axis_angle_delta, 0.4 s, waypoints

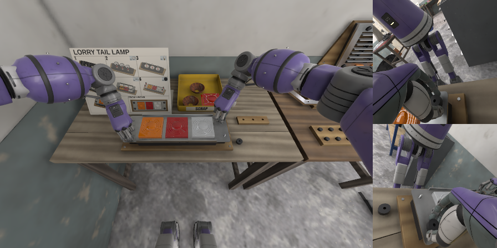R 470 -157 60, 0 -1 -100, -72 69 0, 18, tips 15 29 124, 24 63 125, 6 63 125, -11 43 56. L 388 238 59, 1 -1 -100, 87 49 0, 18, tips 15 -30 124, 23 -64 125, 5 -64 125, -11 -43 56. Base. Head 0 54. Camera 110 1 515, 58 0 -81, 0 -100 0

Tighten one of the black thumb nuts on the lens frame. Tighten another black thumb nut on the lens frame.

right position: 0.0 -0.1 -0.1; rotation: 0.00 -0.01 -1.00 52.8; gripper: 0.3; thumb: 0.2 2.0 -0.6; index: -0.1 -0.9 -0.2; middle: 0.0 -0.9 -0.3; ring: 0.0 0.0 0.0
left position: 0.0 -0.1 -0.1; rotation: 0.01 0.00 -1.00 52.0; gripper: 0.3; thumb: 0.0 -1.9 -0.7; index: -0.1 1.0 -0.3; middle: 0.0 1.0 -0.4; ring: 0.0 0.0 0.0
base: 0.0 0.0 0.0
head: 0.0 -0.2
